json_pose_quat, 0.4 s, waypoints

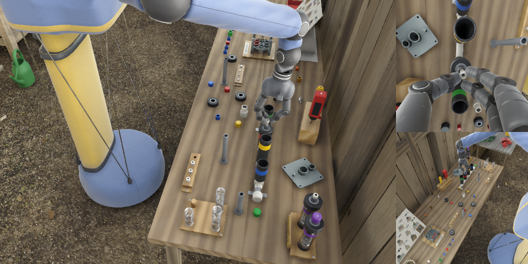R 833 -385 187, -8 -3 -100, -100 5 8, 3, tips 0 -13 177, 15 16 178, -15 9 177. Base. Camera 720 -1337 1019, -11 70 -70, 99 16 0
{"arm": {"position": [0.833, -0.385, 0.187], "rotation": [0.042, 0.690, -0.722, -0.016], "gripper": 0.003, "thumb": [0.000, -0.013, 0.177], "index": [0.015, 0.016, 0.178], "middle": [-0.015, 0.009, 0.177]}, "base": [0.000, 0.000, 0.000]}

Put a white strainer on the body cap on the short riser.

{"arm": {"position": [0.833, -0.386, 0.173], "rotation": [0.042, 0.690, -0.722, -0.015], "gripper": 0.000, "thumb": [0.000, -0.009, 0.175], "index": [0.015, 0.011, 0.177], "middle": [-0.015, 0.008, 0.177]}}
